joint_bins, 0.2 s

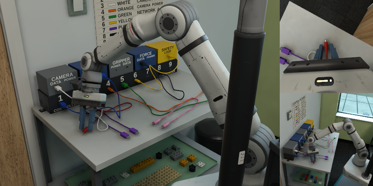R joints -39 31 94 26 65 -120, 420 408 18, -35 24 -91, 56 83 0, 22. Torso joints 287. Camera -541 491 574, 87 -26 -42, -29 -96 -2

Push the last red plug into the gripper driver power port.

128 128 129 128 127 128 50 128
